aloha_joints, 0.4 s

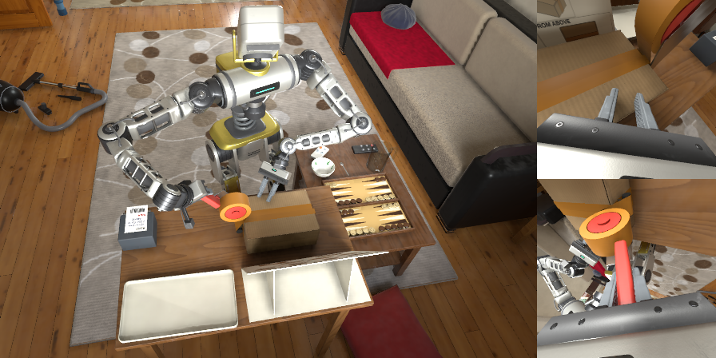R joints 49 84 -52 102 131 -97 27, 302 -325 262, -34 63 -70, -26 -78 -58, 22. L joints 60 21 -104 122 12 -55 61, 310 -103 120, 37 -65 -66, -87 -50 0, 30. Torso joints 445. Base. Camera 1025 -552 1215, -54 35 -76, 50 86 4
[1.050, 0.373, -1.814, 2.128, 0.215, -0.951, 1.058, 0.27, 0.852, 1.473, -0.902, 1.774, 2.282, -1.702, 0.463, 0.20, 0.445, 0.000, 0.000, 0.000]

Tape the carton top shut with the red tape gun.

[1.048, 0.368, -1.823, 2.109, 0.230, -0.951, 1.055, 0.27, 0.861, 1.456, -0.894, 1.772, 2.290, -1.707, 0.480, 0.10, 0.444, 0.000, 0.000, 0.000]
